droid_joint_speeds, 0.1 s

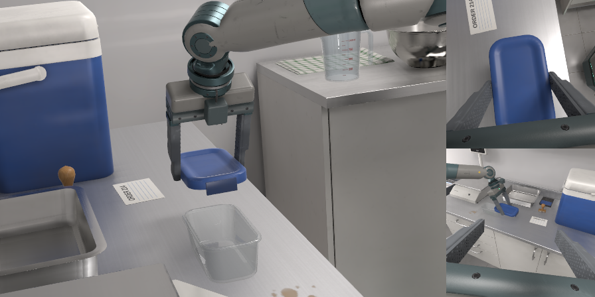R joints 93 19 -45 127 -102 77 49, 461 110 1358, 34 83 -44, 90 -42 -10, 128. L joints -38 103 27 79 -57 65 -56, 569 643 1005, 30 -29 -91, -71 -71 0, 97. Torso joints 710. Camera -59 1632 1390, 49 -82 -29, -87 -49 -8

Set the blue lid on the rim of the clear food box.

[-0.01, 0.01, 0.00, 0.00, 0.00, 0.00, -0.01, 0.00, 0.35, -0.28, -0.08, -0.26, -0.32, 0.42, -0.26, 0.28, 0.000]
